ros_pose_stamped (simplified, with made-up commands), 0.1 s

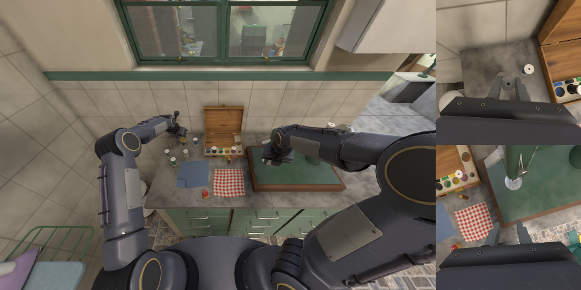R 435 -255 210, 25 -7 -97, -26 -96 0, 35. L 745 196 103, 47 -16 -87, -32 -95 0, 28. Base. Camera 54 -3 740, 69 -3 -73, -4 -100 0
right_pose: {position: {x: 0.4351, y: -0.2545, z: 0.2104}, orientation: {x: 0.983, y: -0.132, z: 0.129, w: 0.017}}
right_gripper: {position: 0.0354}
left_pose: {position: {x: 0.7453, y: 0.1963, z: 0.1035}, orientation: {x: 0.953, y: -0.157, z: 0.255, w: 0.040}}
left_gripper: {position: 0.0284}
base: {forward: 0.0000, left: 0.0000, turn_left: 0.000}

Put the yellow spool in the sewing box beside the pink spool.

right_pose: {position: {x: 0.4350, y: -0.2544, z: 0.2105}, orientation: {x: 0.983, y: -0.132, z: 0.129, w: 0.017}}
left_pose: {position: {x: 0.7328, y: 0.1445, z: 0.1065}, orientation: {x: 0.941, y: -0.219, z: 0.251, w: 0.057}}
left_gripper: {position: 0.0000}
base: {forward: 0.0000, left: 0.0001, turn_left: 0.000}
